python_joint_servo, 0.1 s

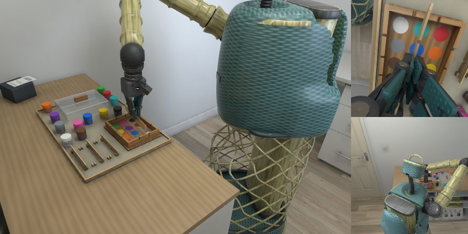R joints 120 14 63 117 108 63 -25, 553 109 99, 4 -3 -100, 88 47 2, 2. Torso joints 558. Base. Camera 494 992 623, -10 -84 -53, -99 11 2
arm.servo_j([2.094, 0.237, 1.104, 2.049, 1.876, 1.106, -0.442])
arm.gripper.move(0.002)
torso.move(0.558)
base.move(0.000, 0.000, 0.000)

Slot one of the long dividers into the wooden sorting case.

arm.servo_j([2.089, 0.251, 1.101, 2.068, 1.864, 1.120, -0.523])
arm.gripper.move(0.000)
